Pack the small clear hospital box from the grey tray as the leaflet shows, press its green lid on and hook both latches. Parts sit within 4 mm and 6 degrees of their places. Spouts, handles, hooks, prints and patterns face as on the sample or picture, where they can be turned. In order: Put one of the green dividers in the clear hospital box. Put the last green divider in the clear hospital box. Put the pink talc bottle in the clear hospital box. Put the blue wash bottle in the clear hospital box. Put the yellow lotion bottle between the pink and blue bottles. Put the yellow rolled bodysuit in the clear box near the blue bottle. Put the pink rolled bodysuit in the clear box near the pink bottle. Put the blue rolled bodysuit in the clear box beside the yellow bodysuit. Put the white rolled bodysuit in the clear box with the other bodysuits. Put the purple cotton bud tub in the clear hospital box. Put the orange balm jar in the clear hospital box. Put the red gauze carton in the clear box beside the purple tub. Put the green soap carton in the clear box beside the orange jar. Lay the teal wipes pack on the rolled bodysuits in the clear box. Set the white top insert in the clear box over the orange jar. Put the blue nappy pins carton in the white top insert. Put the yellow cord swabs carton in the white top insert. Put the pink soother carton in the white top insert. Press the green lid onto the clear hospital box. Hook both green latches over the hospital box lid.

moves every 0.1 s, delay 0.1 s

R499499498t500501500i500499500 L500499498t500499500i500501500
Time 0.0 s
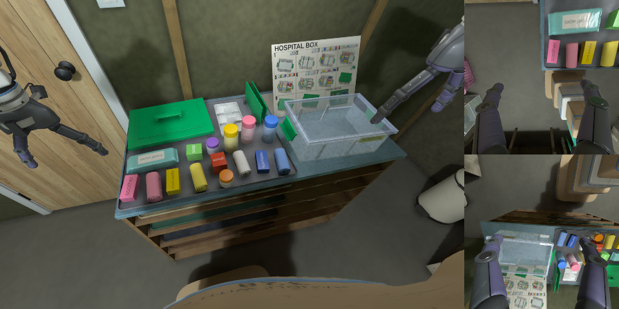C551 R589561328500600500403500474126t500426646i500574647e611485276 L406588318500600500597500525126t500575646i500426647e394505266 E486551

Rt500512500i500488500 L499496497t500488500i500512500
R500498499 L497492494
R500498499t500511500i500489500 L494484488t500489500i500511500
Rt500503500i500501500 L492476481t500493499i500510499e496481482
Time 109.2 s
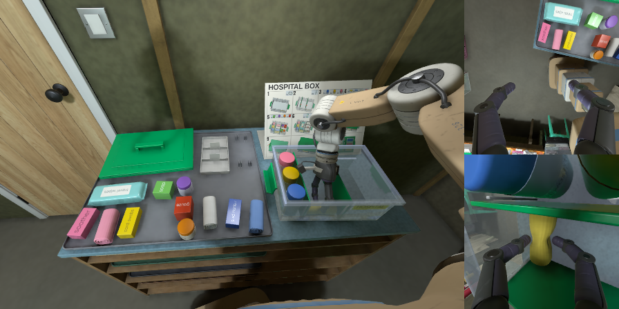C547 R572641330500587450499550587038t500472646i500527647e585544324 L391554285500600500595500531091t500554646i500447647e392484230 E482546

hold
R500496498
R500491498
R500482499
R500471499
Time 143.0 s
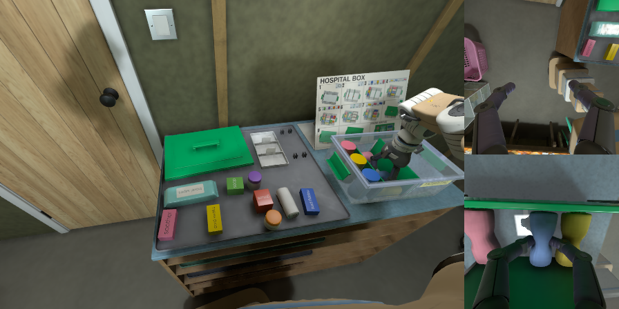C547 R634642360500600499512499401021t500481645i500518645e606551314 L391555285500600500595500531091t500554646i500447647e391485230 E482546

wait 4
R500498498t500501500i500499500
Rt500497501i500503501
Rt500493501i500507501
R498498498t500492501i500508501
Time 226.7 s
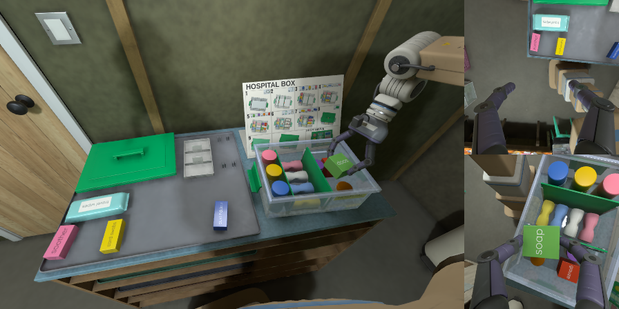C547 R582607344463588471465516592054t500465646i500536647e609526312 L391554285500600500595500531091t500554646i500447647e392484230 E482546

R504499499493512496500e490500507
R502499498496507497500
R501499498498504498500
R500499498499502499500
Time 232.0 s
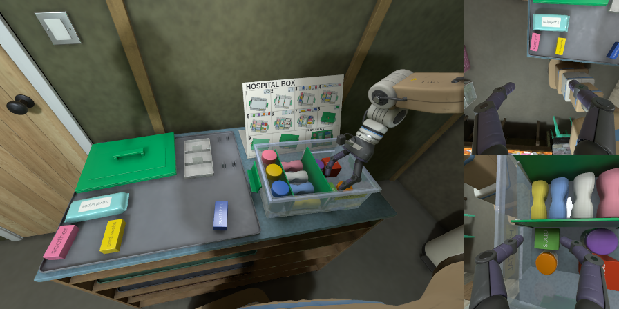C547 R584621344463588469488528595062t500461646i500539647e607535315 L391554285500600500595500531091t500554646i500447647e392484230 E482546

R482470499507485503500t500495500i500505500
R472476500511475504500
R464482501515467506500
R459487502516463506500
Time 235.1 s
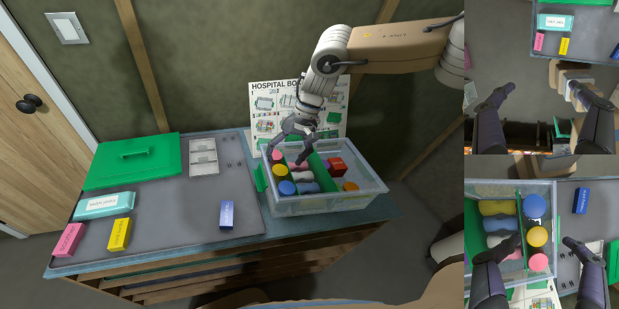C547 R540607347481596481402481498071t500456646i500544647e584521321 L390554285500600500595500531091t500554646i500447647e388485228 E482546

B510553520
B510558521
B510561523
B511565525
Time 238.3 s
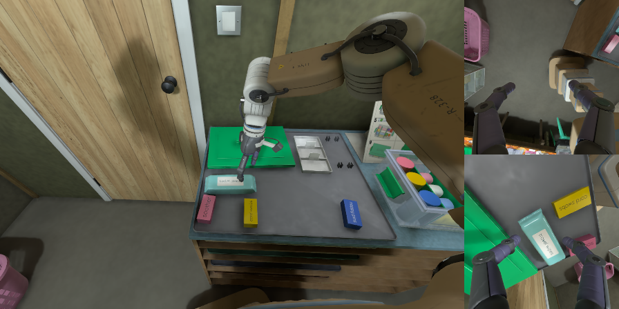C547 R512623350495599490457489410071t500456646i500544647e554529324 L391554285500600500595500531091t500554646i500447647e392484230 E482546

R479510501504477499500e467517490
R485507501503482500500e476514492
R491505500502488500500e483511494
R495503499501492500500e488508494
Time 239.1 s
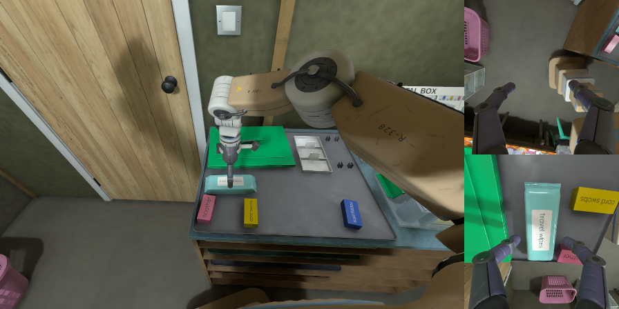C547 R499630352500600495502495400071t500456646i500544647e537537319 L391554285500600500595500531091t500554646i500447647e392484230 E482546

hold
hold
hold
R503498499
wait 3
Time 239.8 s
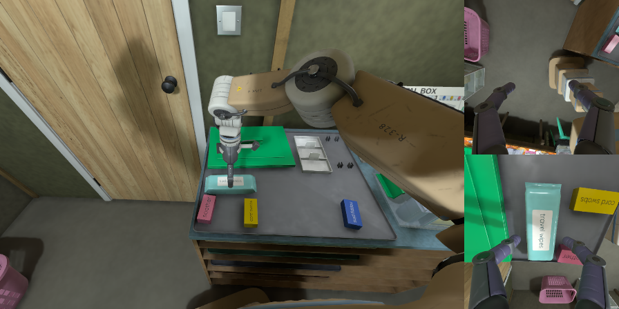C547 R500630352500600495502495400071t500456646i500544647e537537319 L391554285500600500595500531091t500554646i500447647e392484230 E482546

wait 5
R502503498
R503508498
R503512498
R502515498499500500500e491520495
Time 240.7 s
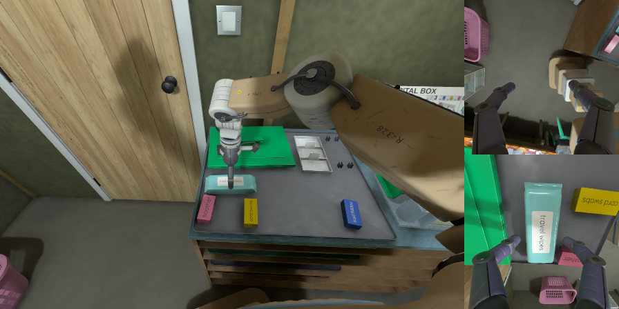C547 R500633352500600495502495400071t500456646i500544647e537538319 L391554285500600500595500531091t500554646i500447647e392484230 E482546

R501516498
R501515498
R502511499
R502507498
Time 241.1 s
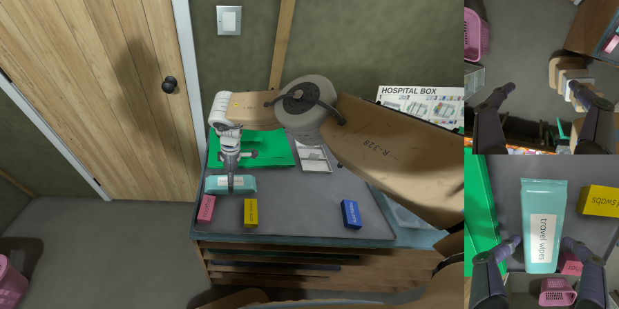C547 R500641352500600494502494400071t500456646i500544647e534546317 L391554285500600500595500531091t500554646i500447647e392484230 E482546

R502503498
R502501498
hold
hold
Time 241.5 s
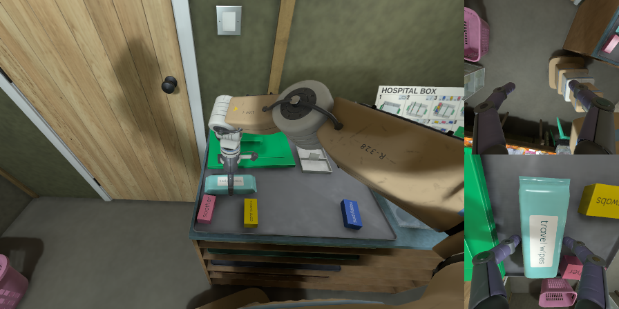C547 R500642352500600494502494400071t500456646i500544647e533547317 L391554285500600500595500531091t500554646i500447647e392484230 E482546

Rt500506500i500494500
Rt500512500i500488500
Rt500512500i500488500
Rt500511500i500488500
Rt500503499i500494499
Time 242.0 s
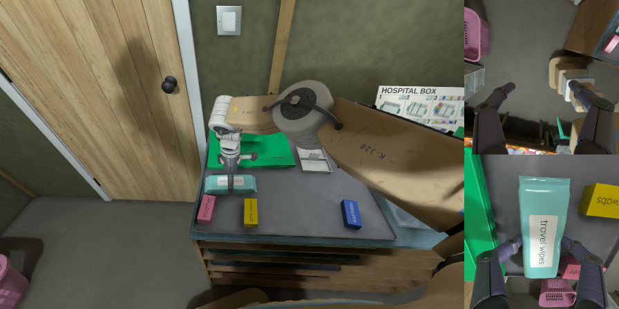C547 R500642352500600494502494400054t500465646i500536647e533547317 L391554285500600500595500531091t500554646i500447647e392484230 E482546

Rt500505499i500492498
Rt500505499i500492498
hold
hold
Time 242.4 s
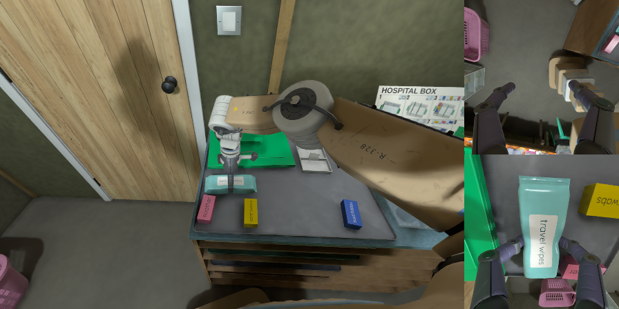C547 R500642352500600494502494400047t500468646i500532646e533547317 L391554285500600500595500531091t500554646i500447647e392484230 E482546

Ri500493499
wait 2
R502493499t500504499
R505487499500501500500
R515482499500503500500
R526478500500506500500
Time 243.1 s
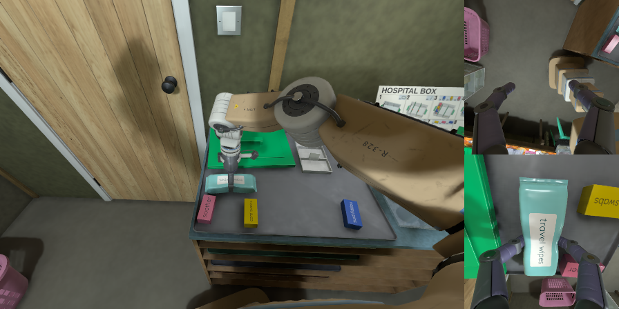C547 R500640352500600495501495400046t500468646i500531646e535546318 L391554285500600500595500531091t500554646i500447647e392484230 E482546

R541476502500509500500
R554476503500511500500
R560478503500512500500
R563478504500514500500
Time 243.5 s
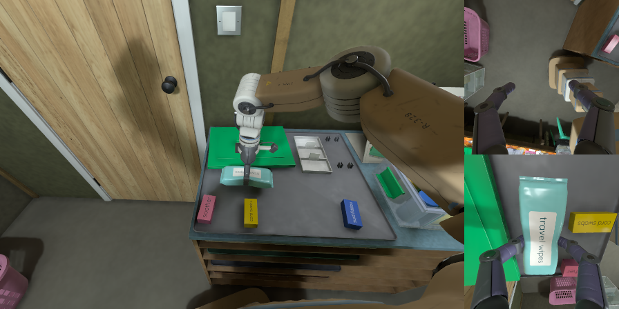C547 R517631353500600495489495401046t500469646i500531646e555536325 L392554285500600500595500531091t500554646i500447647e392484230 E482546

R564478504500514500500
R565478504499514500500
R564478504499514500500
R564478504500514499500e541489487
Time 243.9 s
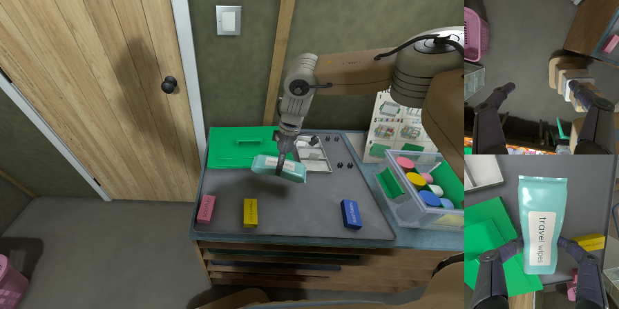C547 R547621356498600496466495406046t500469646i500531646e587529323 L391554285500600500595500531091t500554646i500447647e392484230 E482546

R562479504500514499500e534489486
R561478505500514499500e529491486
R558479504500513499500e525493486
R551482503500511500500e518495489
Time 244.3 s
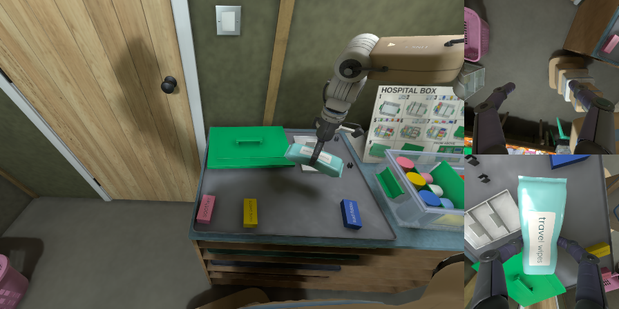C547 R574612359497600497447496416046t500469646i500531646e603525316 L391554285500600500595500531091t500554646i500447647e392485230 E482546

R541485502500509499500e511495492
R532488502500507499500
R521491501500505499500i500494499
R512493500500503499500
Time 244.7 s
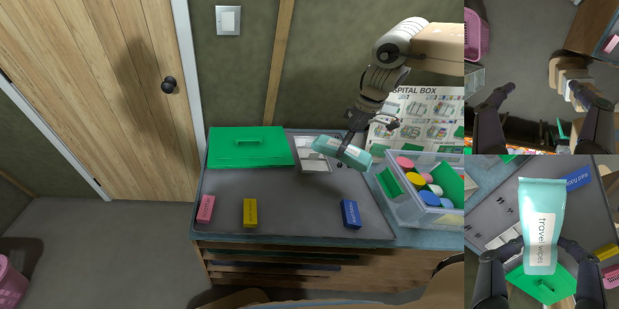C547 R591607361497600497436495423046t500469646i500531646e607524313 L391554285500600500595500531091t500554646i500447647e392484230 E482546

R507495499500502499500
R503496498
R501497498
hold
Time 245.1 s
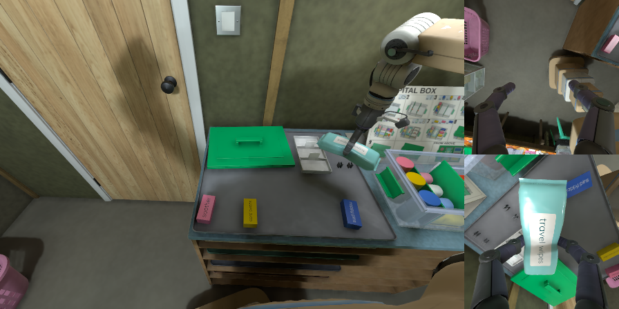C547 R594606361497600497434496425046t500469646i500531646e607523312 L391554285500600500595500531091t500554646i500447647e392484230 E482546

hold
hold
hold
hold
R497498498
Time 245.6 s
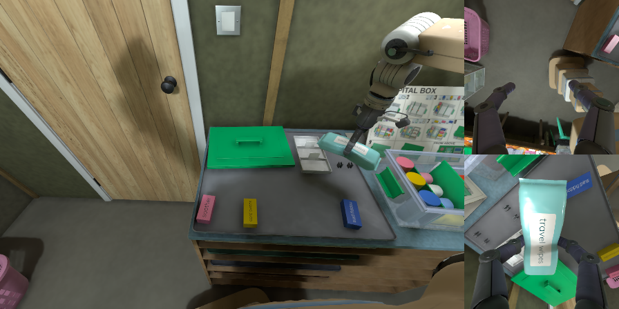C547 R594606361498600497434496425046t500469646i500531646e607523312 L391554285500600500595500531091t500554646i500447647e392484230 E482546

hold
R498497498
hold
hold
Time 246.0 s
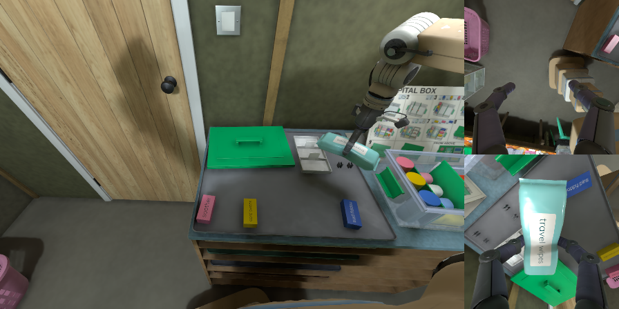C547 R594606361498600497434496425046t500469646i500531646e607523312 L391554285500600500595500531091t500554646i500447647e392484230 E482546

hold
B500496495
B499486482
R501499499 B497473464
B496463451
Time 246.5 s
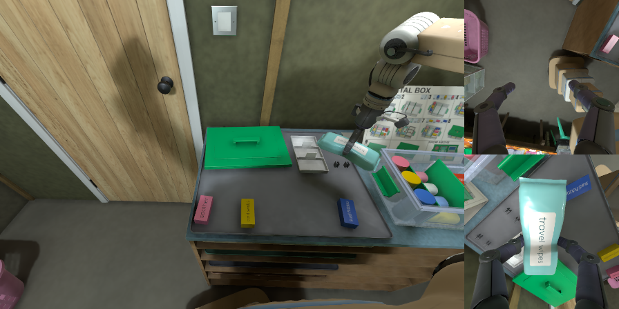C547 R594605361498600497435496425046t500469646i500531646e613523311 L392555285501600500595499531091t500554646i500447647e396484233 E482546

B496458446
B497460448
B497469460
B498483479
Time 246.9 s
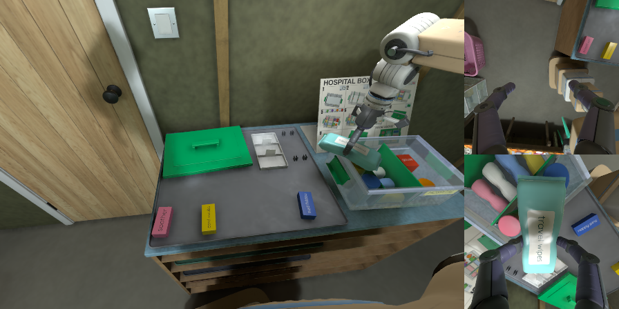C547 R593606361497600496434495425046t500469646i500531646e606523312 L391554285500600500595501531091t500554646i500447647e390484229 E482546

hold
hold
hold
hold
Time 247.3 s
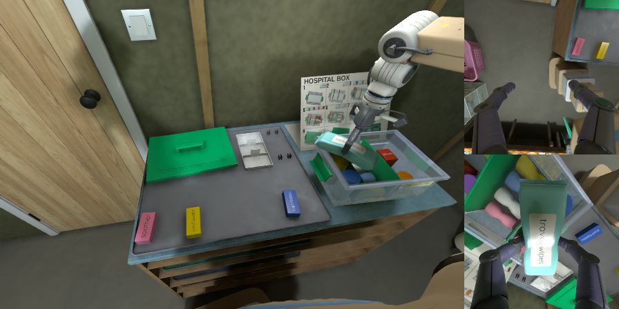C547 R593605361498600497435496424046t500469646i500531646e607523313 L390555285500600500595500532091t500554646i500447647e391485230 E482546

hold
hold
hold
hold
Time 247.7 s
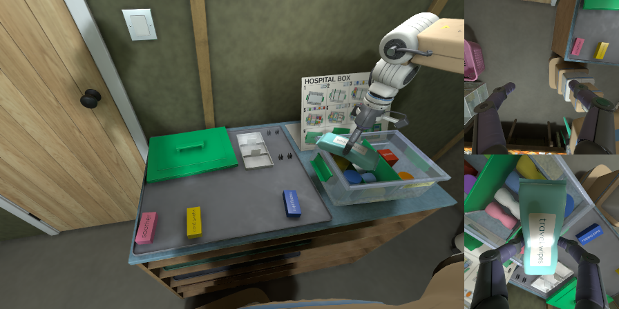C547 R594606361497600496435496425046t500469646i500531646e607523312 L391554285500600500595500531091t500554646i500447647e391484230 E482546

hold
hold
R504499499500504500500
R510499499500509500500
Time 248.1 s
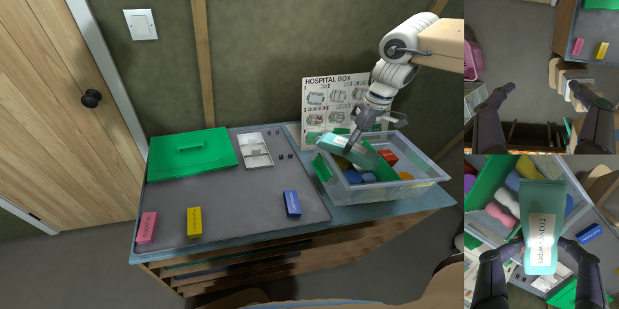C547 R594606361498600497434496425046t500469646i500531646e607524312 L391554285500600500595500531091t500554646i500447647e392484230 E482546

R518500500500516500500
R526501501501523500500
R532502502501528500500
R534503502500530500500
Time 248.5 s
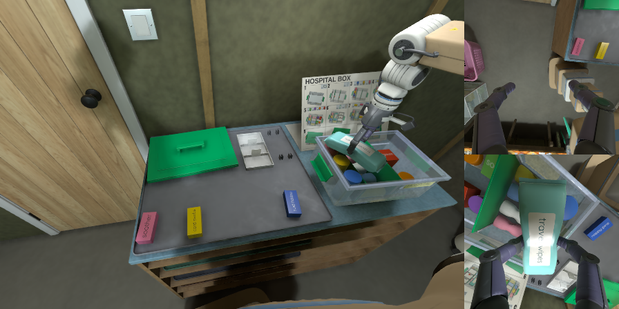C547 R603607362496600498416496446046t500469646i500531646e610526311 L391554285500600500595500531091t500554646i500447647e392484230 E482546

R530502502500527500500
R523501501500521500500
R516499500500514500500
R510499499500509500500
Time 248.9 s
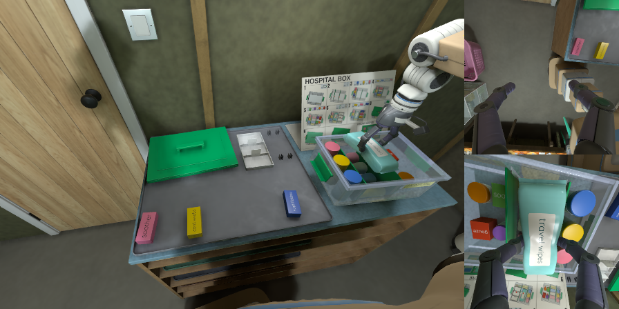C547 R614609363495600499403495478046t500469646i500531646e608528312 L391554285500600500595500531091t500554646i500447647e391484230 E482546

R504498499501505499500
R502498498501503499500
R500498498
hold
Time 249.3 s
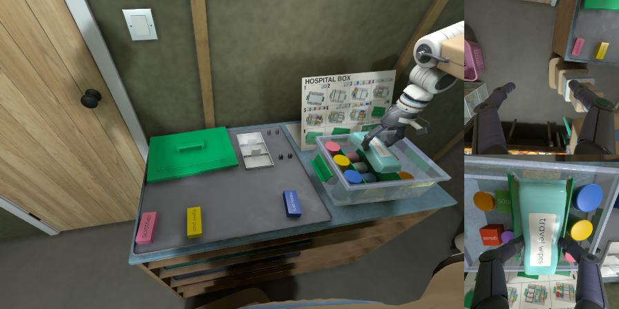C547 R618609364495600500401495488046t500469646i500531646e608529313 L391554285500600500595500531091t500554646i500447647e391484230 E482546

hold
hold
hold
hold
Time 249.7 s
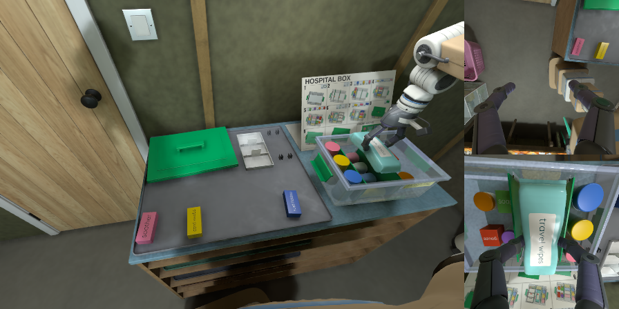C547 R618609364495600500401495488046t500469646i500531646e608529313 L391554285500600500595500531091t500554646i500447647e391484230 E482546

hold
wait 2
R499502497
R500508497499500500500
R500517497
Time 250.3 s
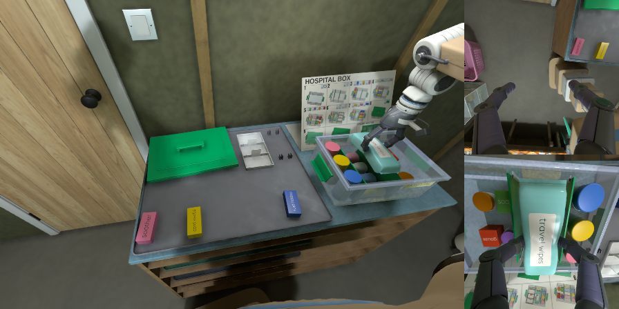C547 R618611364495600499401495488046t500469646i500531646e608531314 L391554285500600500595500531091t500554646i500447647e391484230 E482546

R499526497
R499529498501500500500
R499527498
R499523498
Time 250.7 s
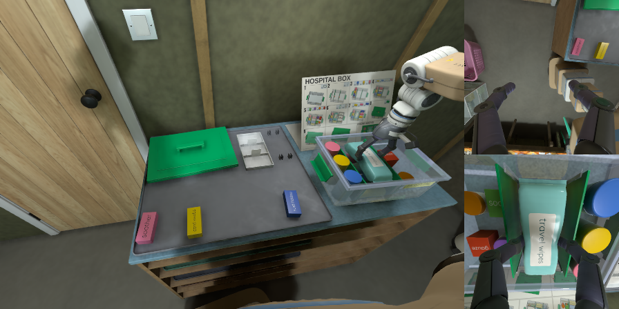C547 R618624364495600499401495488046t500469646i500531646e608538314 L391554285500600500595500531091t500554646i500447647e391484230 E482546

R499516498
R499511498
R499507498
R499503498
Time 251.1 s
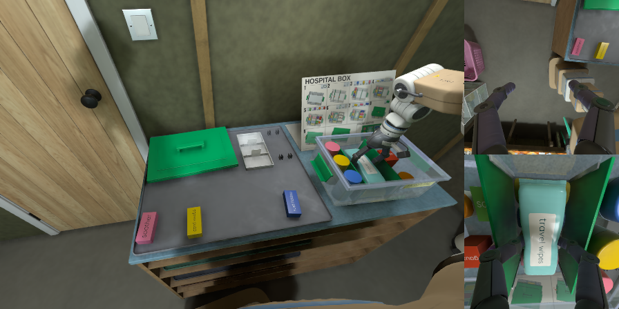C547 R618631364495600499401495488045t500469646i500531646e607541314 L391554285500600500595500531091t500554646i500447647e391484230 E482546

R499500498
R499499498
Ri500494499
hold
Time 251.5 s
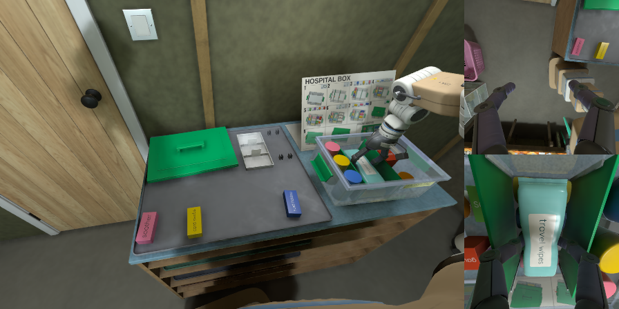C547 R618631364495600499401495488045t500469646i500531646e607542314 L391554285500600500595500531091t500554646i500447647e392484230 E482546

hold
Ri500495500
Rt500500501i500499500
Rt500496500i500503500
Rt500495500i500504500
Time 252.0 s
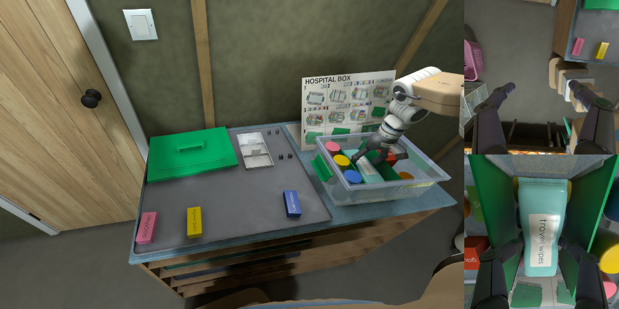C547 R618631364495600499401495488047t500468646i500532647e607542314 L391554285500600500595500531091t500554646i500447647e392484230 E482546

Rt500495500i500504500
Ri500503500
Rt500496500
Ri500501500
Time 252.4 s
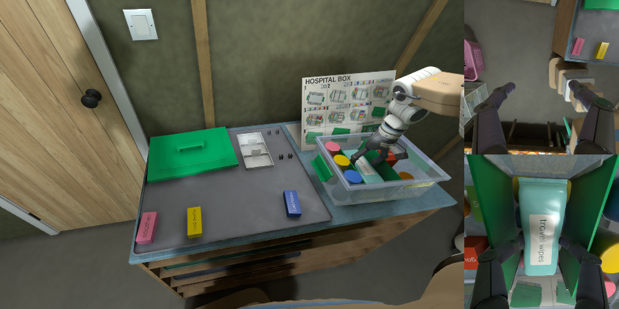C547 R618631364495600499401495488054t500465646i500536647e608542314 L391554285500600500595500531091t500554646i500447647e392484230 E482546

R501496498
R501491498t500497500i500499500
R500482497t500497500i500499500
R499472497t500499500
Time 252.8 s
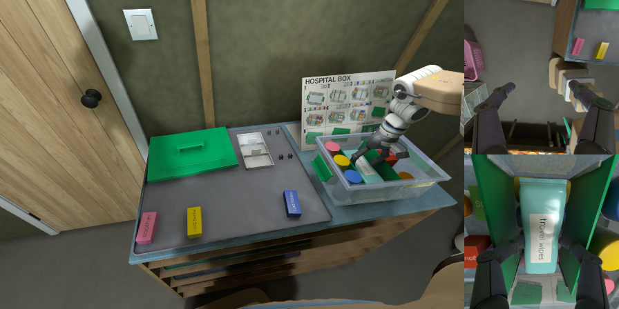C547 R618629364495600499401495488058t500462646i500536647e608540314 L391554285500600500595500531091t500554646i500447647e392484230 E482546

R497468499500498500500t500501500
R494469500500494500500t500502500
R490473502500487499500t500489500i500513500
R484476506501478499500t500487500i500514500e488483506
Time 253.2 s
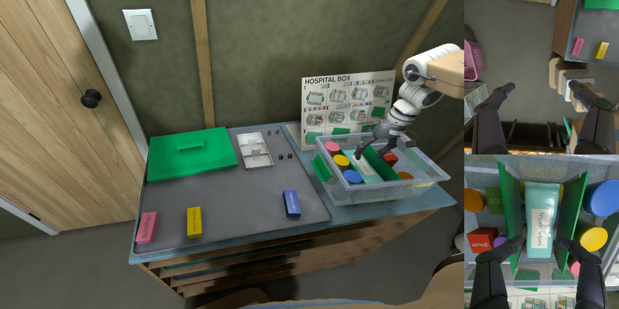C547 R617617364495600499402495481057t500462646i500536647e607533314 L391554285500600500595500531091t500554646i500447647e392484230 E482546

R482482507501475499500
R484487505501479499500
R487490504501483499500
R492494501500489499500
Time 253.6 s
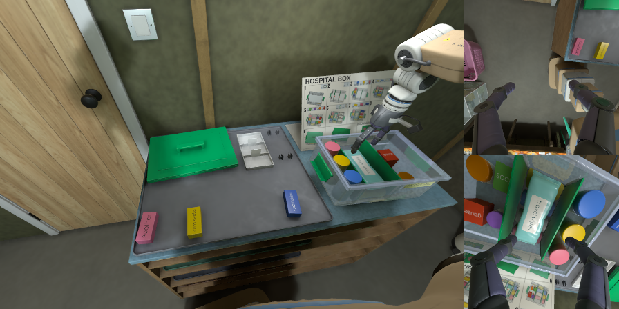C547 R610610368497600500413497450083t500450646i500549647e604528316 L391554285500600500595500531091t500554646i500447647e392484230 E482546

R495496500500494500500
R497497499500497500500
R498498499500498500500
hold
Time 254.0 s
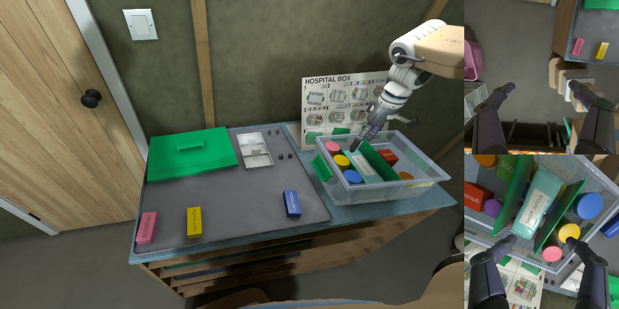C547 R608609369497600499418497442083t500449646i500550647e602527317 L391554285500600500595500531091t500554646i500447647e392484230 E482546

R499498498
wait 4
R500498497
hold
hold
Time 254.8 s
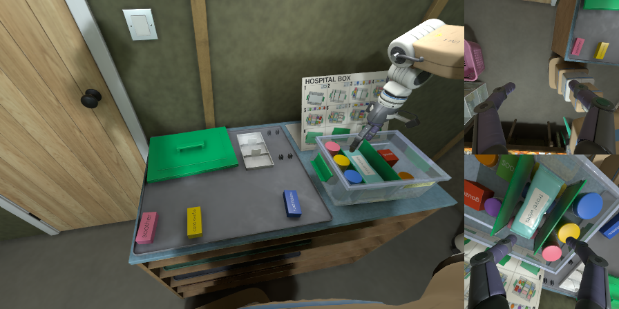C547 R609609369497600499419497442083t500449646i500550647e602527316 L391554285500600500595500531091t500554646i500447647e392484230 E482546

hold
B499499503
B497497512
B494493525
